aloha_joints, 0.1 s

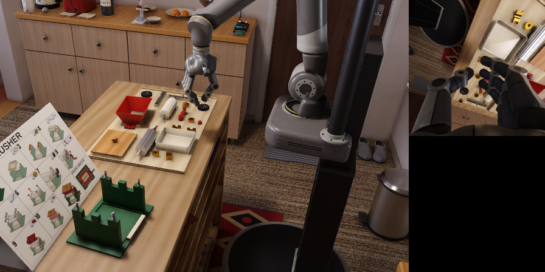R joints 0 2 6 127 -17 59 -38, 441 38 185, 0 -1 -100, 87 49 0, 11, tips 0 -19 175, 30 16 178, 0 16 178, -30 16 178. Torso joints 798. Base. Camera 12 1349 877, 25 -81 -53, -95 -32 4
[-0.004, 0.043, 0.101, 2.224, -0.288, 1.025, -0.668, 0.07, 0.000, -0.019, 0.175, 0.030, 0.016, 0.178, 0.000, 0.016, 0.178, -0.030, 0.016, 0.178, 0.798, 0.000, 0.000, 0.000]

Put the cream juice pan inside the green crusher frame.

[-0.036, 0.066, 0.122, 2.234, -0.272, 0.978, -0.514, 0.04, 0.000, -0.019, 0.176, 0.030, 0.017, 0.178, 0.000, 0.017, 0.178, -0.030, 0.017, 0.178, 0.798, 0.000, 0.000, 0.000]
